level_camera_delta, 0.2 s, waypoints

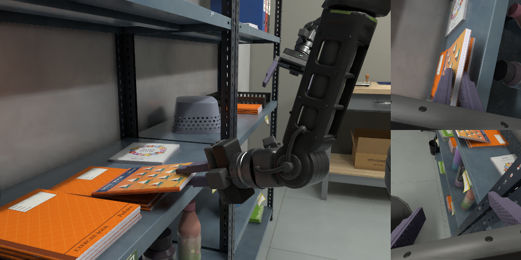R 275 104 1060, -50 67 -54, -86 -34 38, 110. L -23 243 664, -70 30 64, 31 95 -10, 14. Camera 291, 0 21 98, 100 1 0

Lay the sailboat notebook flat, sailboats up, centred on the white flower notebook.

R500500500500500500500 L497482501499500498486
